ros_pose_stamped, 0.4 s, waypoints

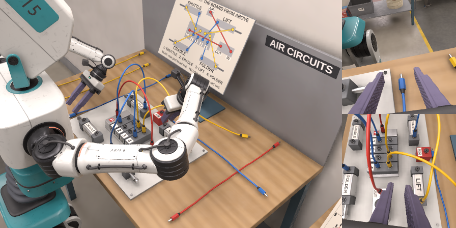R 487 -138 180, -6 53 -85, 99 -9 -12, 23. L 279 306 47, -78 1 -63, 2 100 0, 62. Base. Camera -70 -924 1000, 45 62 -64, 81 -59 0
right_pose: {position: {x: 0.4871, y: -0.1379, z: 0.1798}, orientation: {x: -0.723, y: -0.634, z: -0.159, w: 0.225}}
right_gripper: {position: 0.0235}
left_pose: {position: {x: 0.2787, y: 0.3061, z: 0.0473}, orientation: {x: -0.009, y: -0.902, z: -0.002, w: 0.432}}
left_gripper: {position: 0.0618}
base: {forward: 0.0000, left: 0.0000, turn_left: 0.000}

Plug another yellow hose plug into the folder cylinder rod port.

right_pose: {position: {x: 0.5547, y: -0.2438, z: 0.1540}, orientation: {x: -0.656, y: -0.748, z: -0.087, w: 0.057}}
right_gripper: {position: 0.0275}
left_pose: {position: {x: 0.2788, y: 0.3061, z: 0.0472}, orientation: {x: -0.009, y: -0.902, z: -0.002, w: 0.432}}
